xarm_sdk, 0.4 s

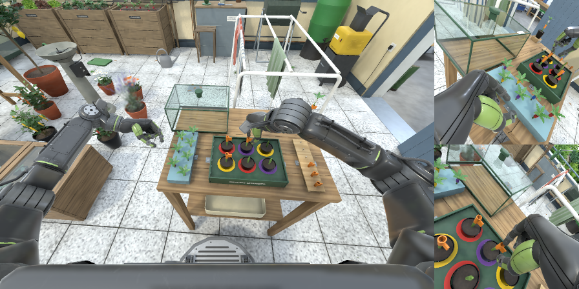R 470 -123 119, 3 1 -100, 96 28 3, 10, tips 15 29 124, 15 65 125, 7 44 75, -10 40 66, -22 39 59. L 475 227 88, -55 -65 -53, -81 57 14, 10, tips 15 -29 124, 16 -64 125, 6 -43 75, -10 -40 66, -21 -39 60. Base. Head 0 52. Camera 99 1 548, 62 0 -78, 0 -100 0
right.set_servo_cartesian([470.1, -122.9, 118.8, 178.1, 0.0, 106.1])
right.set_gripper_position(88)
right.move_thumb(15.2, 29.4, 124.2)
right.move_index(15.4, 64.8, 125.4)
right.move_middle(6.7, 43.8, 74.7)
right.move_ring(-10.0, 40.2, 66.3)
right.move_little(-21.5, 38.8, 59.5)
left.set_servo_cartesian([475.1, 226.8, 88.0, 165.2, -56.5, -112.7])
left.set_gripper_position(86)
left.move_thumb(15.3, -28.9, 124.0)
left.move_index(15.6, -63.9, 124.9)
left.move_middle(6.1, -43.4, 74.6)
left.move_ring(-9.8, -40.1, 65.9)
left.move_little(-21.1, -38.6, 60.0)
base.move(0.0, 0.0, 0.0)
head.move(-0.1, 51.5)

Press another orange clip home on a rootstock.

right.set_servo_cartesian([484.4, -117.8, 107.3, 178.3, -0.1, 106.1])
right.set_gripper_position(89)
right.move_thumb(15.1, 29.5, 124.2)
right.move_index(14.9, 64.8, 125.9)
right.move_middle(6.6, 43.8, 74.8)
right.move_ring(-10.0, 40.2, 65.8)
right.move_little(-20.9, 38.8, 59.3)
left.set_servo_cartesian([474.4, 227.3, 88.6, 165.4, -56.5, -112.8])
left.set_gripper_position(90)
left.move_thumb(15.2, -29.4, 123.9)
left.move_index(15.4, -64.3, 124.9)
left.move_middle(6.4, -43.6, 74.7)
left.move_ring(-10.1, -40.3, 66.5)
left.move_little(-21.3, -38.7, 59.8)
base.move(0.1, 0.0, 0.0)
head.move(0.0, 51.5)
